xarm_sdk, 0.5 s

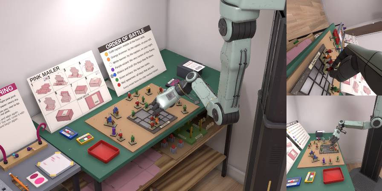R 395 -296 67, 49 -34 -80, 66 75 9, 1, tips 19 42 148, 22 69 150, 8 54 76, -14 52 67. Base. Camera 287 1518 1370, 8 -83 -55, -100 -9 -1
arm.set_servo_cartesian([395.5, -296.1, 67.4, 173.5, 36.2, 134.8])
arm.set_gripper_position(6)
arm.move_thumb(19.3, 41.6, 148.2)
arm.move_index(21.6, 69.1, 149.7)
arm.move_middle(8.4, 53.8, 75.7)
arm.move_ring(-14.2, 52.2, 67.0)
base.move(0.0, 0.0, 0.0)

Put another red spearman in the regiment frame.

arm.set_servo_cartesian([395.4, -294.8, 58.2, 173.1, 35.8, 134.6])
arm.set_gripper_position(0)
arm.move_thumb(21.3, 51.6, 145.2)
arm.move_index(23.3, 60.8, 146.9)
arm.move_middle(8.3, 53.0, 76.3)
arm.move_ring(-14.3, 52.3, 67.0)
base.move(-0.1, 0.0, 0.0)
